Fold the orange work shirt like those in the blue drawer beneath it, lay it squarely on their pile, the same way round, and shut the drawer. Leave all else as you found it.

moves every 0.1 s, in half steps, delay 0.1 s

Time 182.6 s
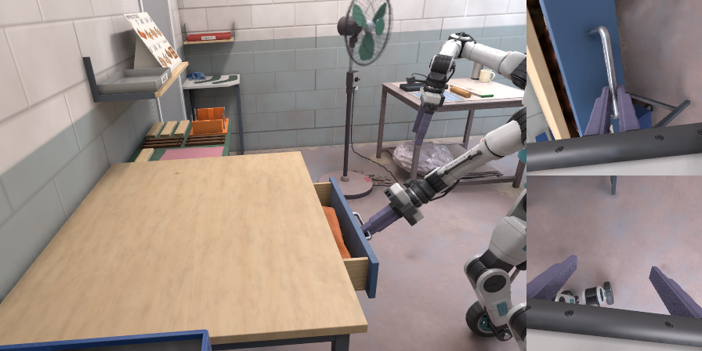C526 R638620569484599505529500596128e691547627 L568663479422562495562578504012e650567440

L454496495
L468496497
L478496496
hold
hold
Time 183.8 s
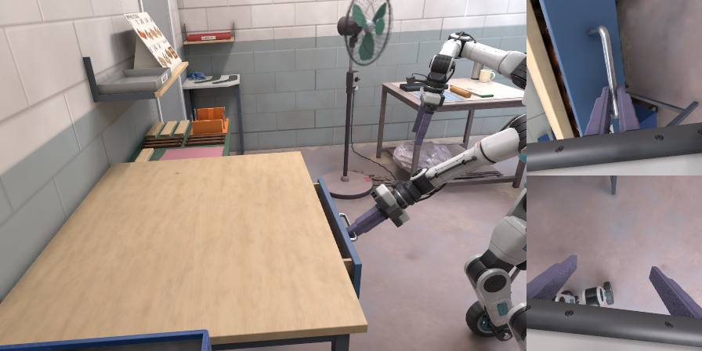C526 R638620569484599505529500596128e691547627 L559662479421561495561579504012e651572441

L474496497e504514499
L474496497e504516499
L474496497e504518499
L474496497e504518501
L476496497e504516501
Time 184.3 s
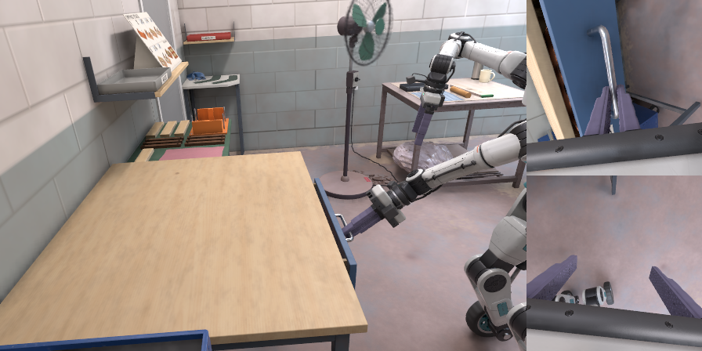C526 R638620569484599505529500596128e691547627 L555662479421561495561579504012e652576441

L476496497e505512504
L474496497e505516505
L474496497e504514509
L476496497
L476496497
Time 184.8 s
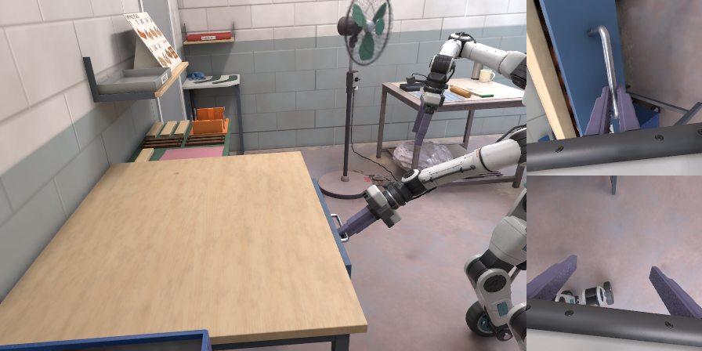C526 R638620569484599505529500596128e691547627 L552662479421561495561579504012e652579441

L476496497
L476496497
L476496497
L476496497
L476494497
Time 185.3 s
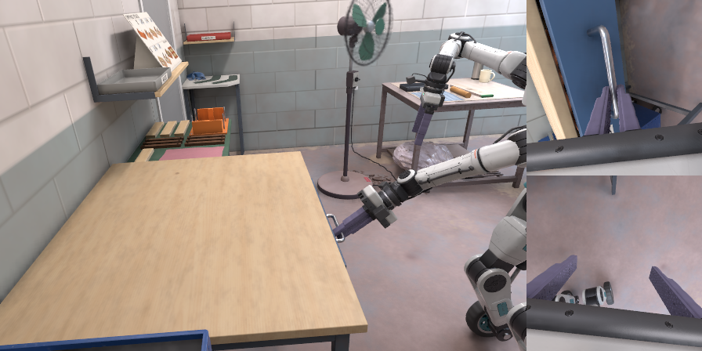C526 R638620569484599505529500596128e691547627 L549663478421561495561579504012e653582444

L476494497
L476494497
L478494498
L478496496
L478496496
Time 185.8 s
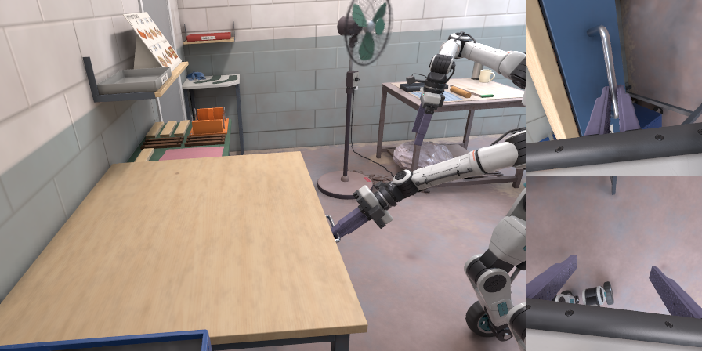C526 R638620569484599505529500596128e691547627 L546663478421561495561579504012e654584447

L478496496
L478496498
L498502499500500500500
hold
hold
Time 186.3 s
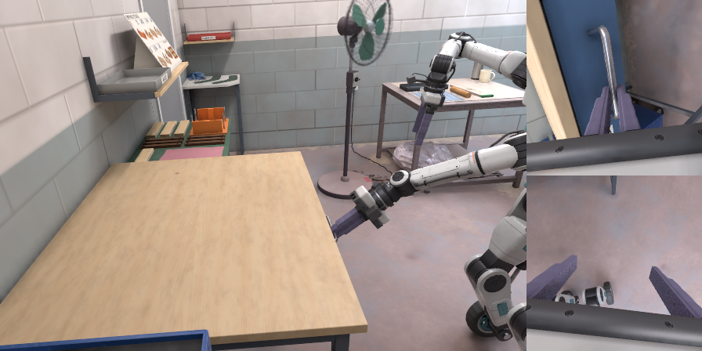C526 R638620569484599505529500596128e691547627 L544663478421561495561579504012e655586450

hold
hold
hold
L500502500500500500520
hold
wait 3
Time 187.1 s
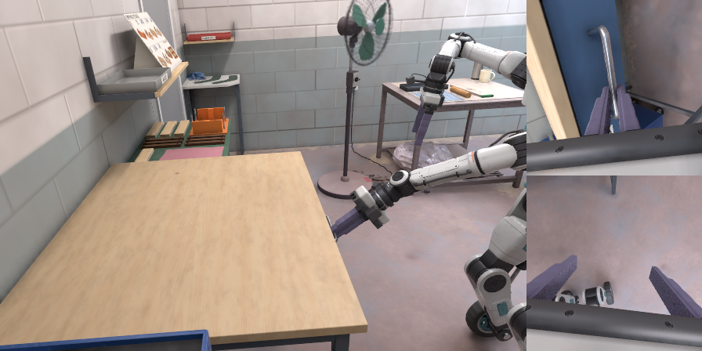C526 R638620569484599505529500596128e691547627 L544663478421561495561579504019e655586450

hold
L499498502
hold
hold
L504498501
L508492502
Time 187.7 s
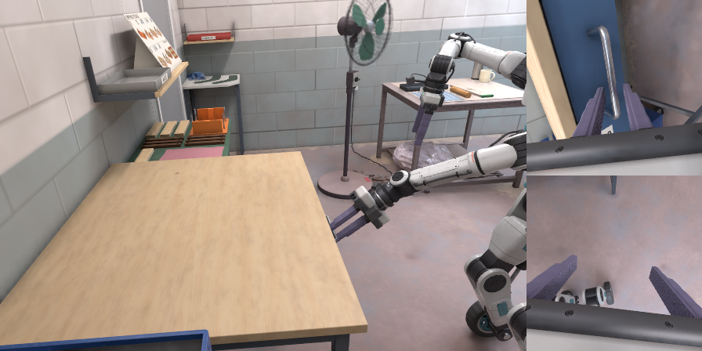C526 R638620569484599505529500596128e691547627 L544663478421561495561579504032e655586450

L515486500e489478466
L523480500e487472457
L529476502e487466457
L530476503500500500540
L535476500501500498540
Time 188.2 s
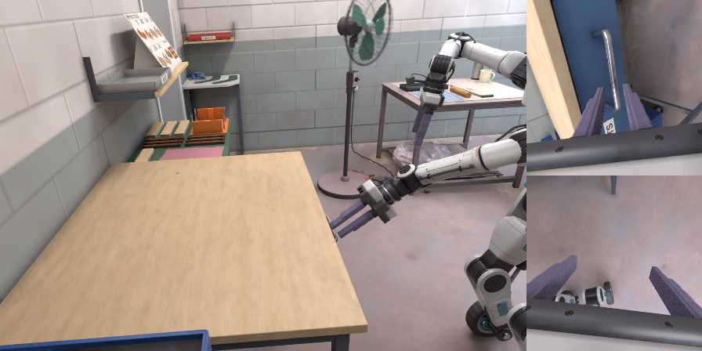C526 R638620569484599505529500596128e691547627 L550658479421561495561579504032e652579441

L538474498501500498540
L540476497499500496540
L545476496500500492540
L548474493500500492540
L549474487500500492540
